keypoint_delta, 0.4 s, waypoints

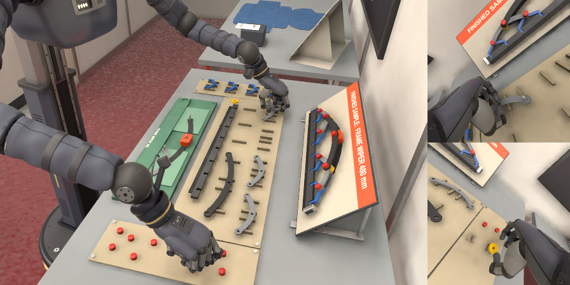R -31 629 472, 0 100 0, 97 0 -26, 19, tips 17 23 107, 17 70 108, 6 44 74, -10 40 66, -22 39 59. L 217 651 1103, 0 100 0, -97 0 22, 4, tips 18 -32 106, 18 -59 108, 6 -43 71, -10 -40 64, -21 -39 57. Camera 658, 1 58 81, 100 -2 0

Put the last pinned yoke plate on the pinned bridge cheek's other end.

R499500500498500501507500498t500500500i500500500m500499499r500500500l500500500 L490485500504500499496500501t500497498i501504499m500500496r500500497l500499497
